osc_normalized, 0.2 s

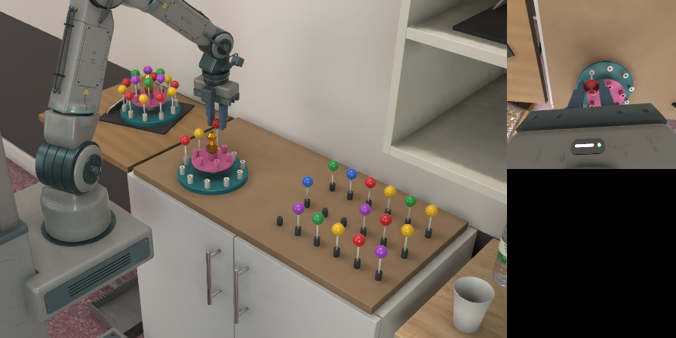R 503 12 136, 1 1 -100, 19 -98 -1, 26. Base. Camera -565 -1136 976, 61 58 -53, 69 -72 1

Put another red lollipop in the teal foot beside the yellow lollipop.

[0.000, 0.002, -0.064, 0.000, 0.000, 0.000, 0.62, 0.000, 0.000, 0.000]
